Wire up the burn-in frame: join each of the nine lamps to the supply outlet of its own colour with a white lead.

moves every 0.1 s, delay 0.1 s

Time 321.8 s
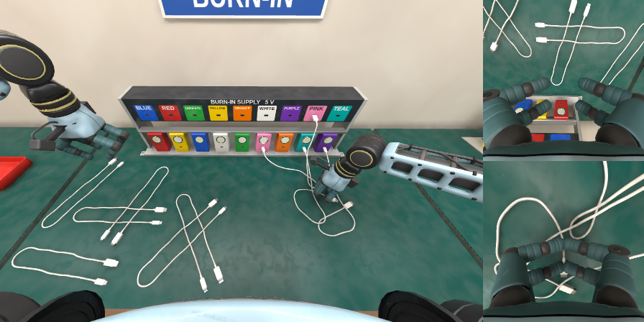C549 R569623320490599507556500583000t519496610i519507611m481506609r481494609e621548259 L413575320500600500400500501033t519525610i519475610m481475610r481525610e375537256 E500550

Rt500501497i500495496m500497498r500503498
Rt500500498i500497497m500499499r500501499
hold
Rm500498498r500502498
Rm500498498r500502498
R500498500t500496499i500503499m500503499r500497499
Rt500486500i500513500m500513500r500487500
R500496500499501499500t500482500i500519500m500518501r500481501
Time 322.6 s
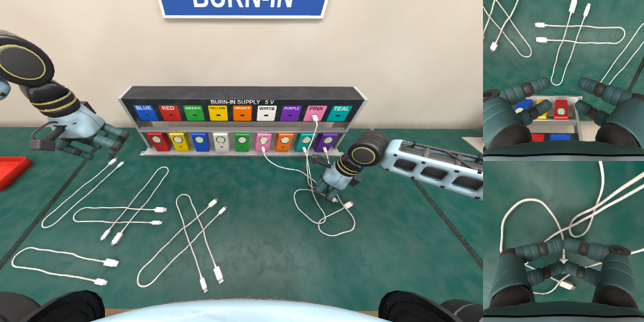C549 R569621320490599507556500583000t519492609i519508609m481508609r481492609e621548258 L413575320500600500400500501033t519525610i519475610m481475610r481525610e375537256 E500550

R500496499t500484500i500517500m500516501
R500496499499500499500t500491500i500510500
R501497499
Rt500499500
hold
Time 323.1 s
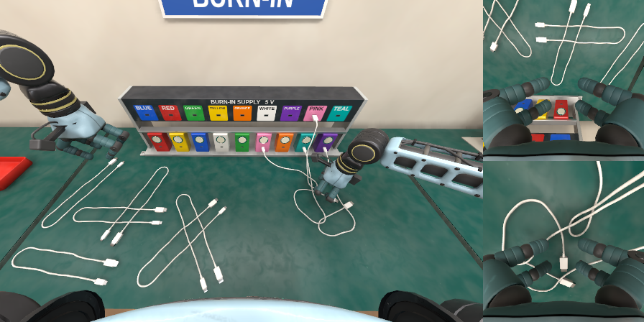C549 R569620320491599506556500583034t519475609i519525610m481525610r481475610e621547259 L413575320500600500400500501033t519525610i519475610m481475610r481525610e375537256 E500550

R500499499
Rt500501500i500499500m500499500r500501500
Rt500501500
Rt500500501
Rt500499500
hold
R500501499t500504499i500496499m500497499r500503499
R501508498m500496499
R501516498500500499500t500505499i500495499m500496499r500504499
R501521498t500505500i500495500m500495500r500505500
